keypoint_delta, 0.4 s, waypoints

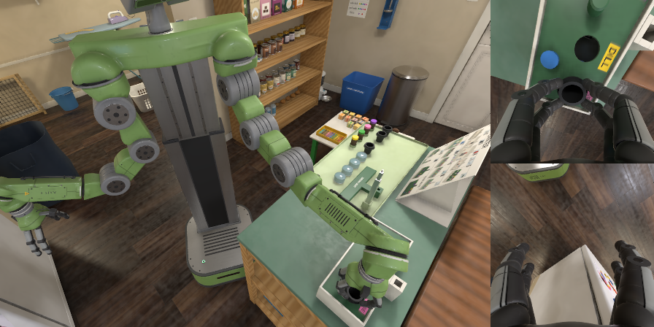R -787 747 459, 0 100 0, 13 0 -99, 126, tips 18 -74 147, 18 74 147, -18 74 147, -18 -74 147. L 256 741 228, 0 100 1, 89 0 -46, 27, tips 19 22 146, 18 -22 147, -18 -21 147, -18 22 147. Base. Camera 853, -5 69 72, 100 8 0

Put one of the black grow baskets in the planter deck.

R500500500m500500500r500500500 L500517500488500506514500493t500495499i500508497m500508497r500491497 B500500500
